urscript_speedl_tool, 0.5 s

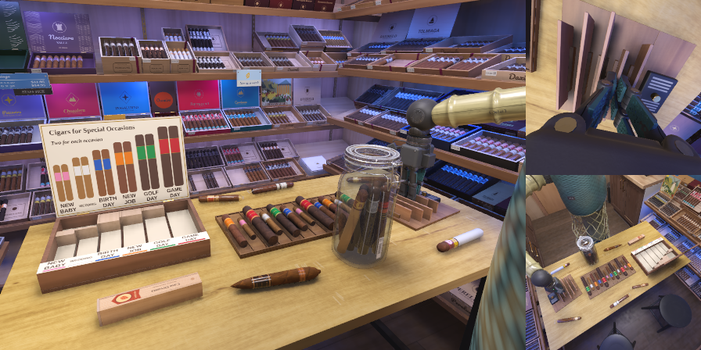R 441 386 880, 1 100 0, 85 -1 52, 4. Base. Camera 1189, 0 36 93, 100 -1 0

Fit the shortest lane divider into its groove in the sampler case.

speedl(in_tool([-0.020, -0.019, -0.151, 0.01, 0.00, 0.25]), a=5)
rq_move(254)
set_base([0.000, 0.000, 0.000])
